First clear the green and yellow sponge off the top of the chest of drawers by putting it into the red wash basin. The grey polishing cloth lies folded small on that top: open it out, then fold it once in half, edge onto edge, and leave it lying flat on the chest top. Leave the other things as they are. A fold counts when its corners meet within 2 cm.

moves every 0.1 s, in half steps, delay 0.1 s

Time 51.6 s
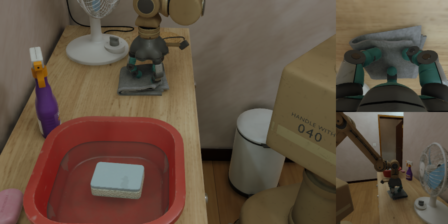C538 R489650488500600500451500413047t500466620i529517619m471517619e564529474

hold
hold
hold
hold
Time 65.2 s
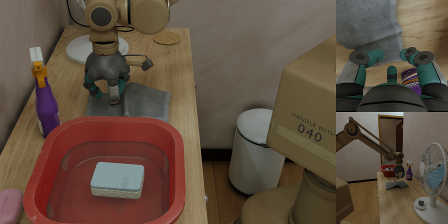C538 R464639444501600501436501423036t500473619i524514619m474515619e557537453

R478500493t500501499i498499499m502499499
Rt500504498i495497497m505497498
Rt500499500i502501500m500500501
Ri503502502
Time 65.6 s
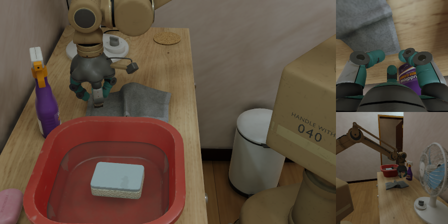C538 R457639442500600500434500425029t500475618i521512618m478513618e554542452

R500502500t500497502
R496516500
R492532500
R490542502500498500500
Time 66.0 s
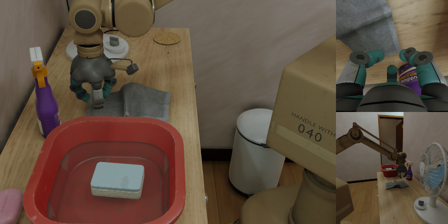C538 R457641442500600500434500425033t500473619i523514620m477513619e553543452

R490544502
R494536500
R496526500
R500520500
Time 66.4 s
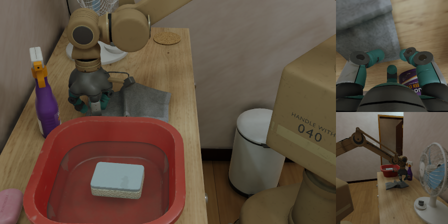C538 R455650442500600500434500425033t500473620i524514620m477513619e550550452

R500518500
R500510500
hold
Rt500502500i498499500m501499500
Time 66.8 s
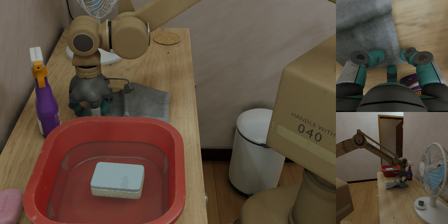C538 R455653442500600500434500425033t500473620i524514620m477513619e549552452

Rt500503499i496498498m503498499
Rt500507496i490494494m509495495
Rt500511494i486492491m513492491
Rt500510494i487492490m513492490
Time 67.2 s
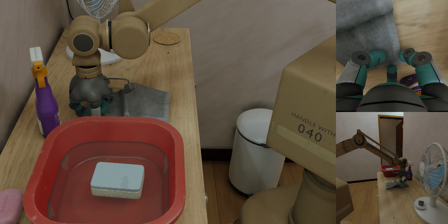C538 R455653442500600500434500425026t500476618i520512618m480512618e549552452

Rt500512492i485491487m515491487
Rt500511492i486492486m513492487
Rt500510492i486492485m514492486
Rt500510492i486492485
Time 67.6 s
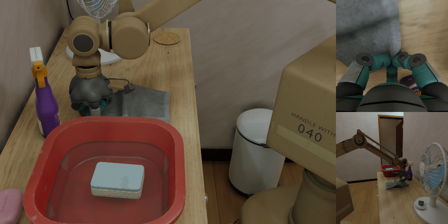C538 R455654442500600500434500425005t500486613i511506612m489506612e549552452

hold
Ri485492485
Rt500510492
Rt500511492m514492485
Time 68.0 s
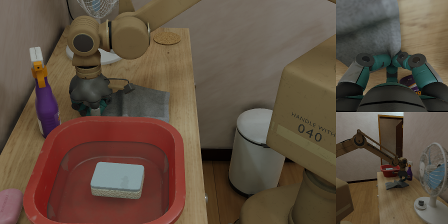C538 R455654442500600500434500425004t500486613i511506612m490506612e549552452

Ri485491484
Rt500511491
Ri484491483m515491484
Rt500512491
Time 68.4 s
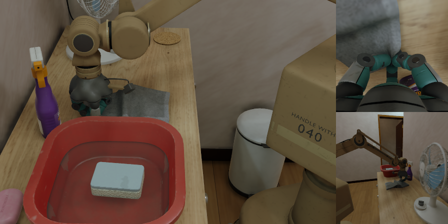C538 R455654442500600500434500425004t500486614i510506613m490506612e549552452

Rt500512490
Ri484491482
Rt500513489m516491482
hold
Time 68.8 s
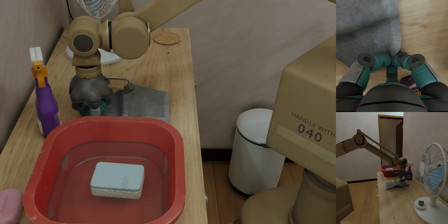C538 R455654442500600500434500425004t500486614i510506613m490506613e549552452

hold
R500482508
R499464516
R497454526
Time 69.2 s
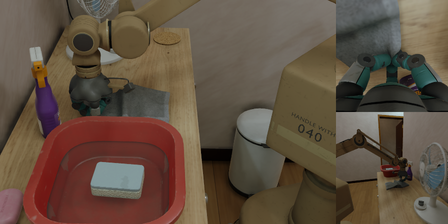C538 R455652443500600500434500425004t500487614i510506613m490506613e549551452

R494454538
R494456552
R493462564
R491466570
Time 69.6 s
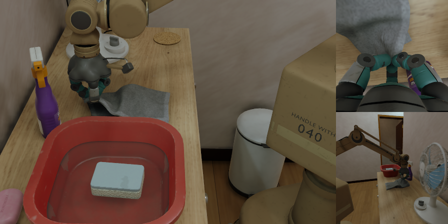C538 R454643451500600500434500425004t500487614i510506613m490506613e551546456

R491474574
R493486576
R495496578
R497512576
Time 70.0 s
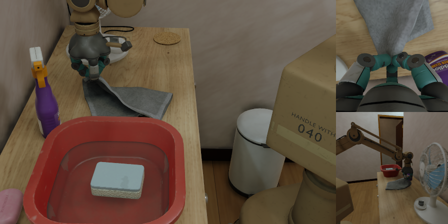C538 R452637466500600499434500425004t500487614i510506613m490506613e552545463

R499524572
R499532562
R500536550
R502538540
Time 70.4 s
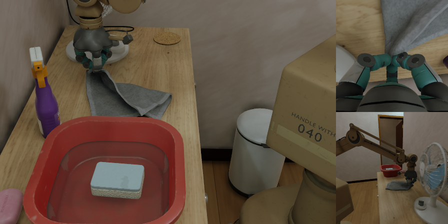C538 R451642482500600499434500425004t500487614i510506613m490506613e550549470

R501536532
R501532526
R501528518
R502516508
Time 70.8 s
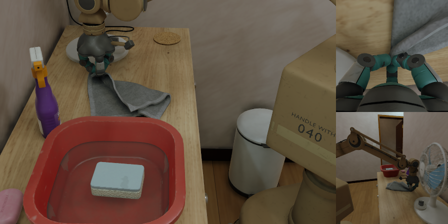C538 R451650489500600500434500425004t500487614i510506613m490506613e549555474

hold
hold
hold
hold
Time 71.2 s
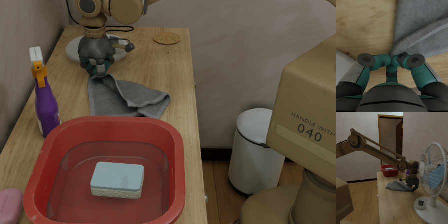C538 R451652491500600500434500425004t500487614i510506613m490506613e548556475

hold
Rt500510492i486492485m513492486
Rt500498499i499499497m501499498
Rt500483504i515509505m485509505
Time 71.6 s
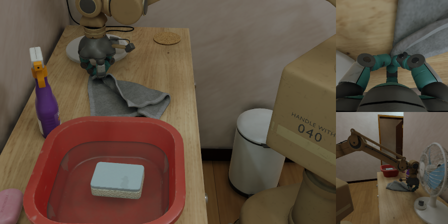C538 R451652491500600500434500425004t500486614i510506613m490506613e548556475

Rt500479505i521512506m479512507
Rt500479505i522513506m478513506
Rt500489502i513507503m487508503
Rm494503501
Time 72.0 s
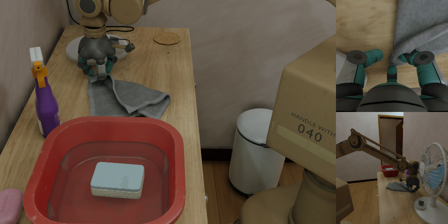C538 R451652490500600500434500425041t500468619i526515618m474515619e548556475

Ri501501500
hold
hold
hold
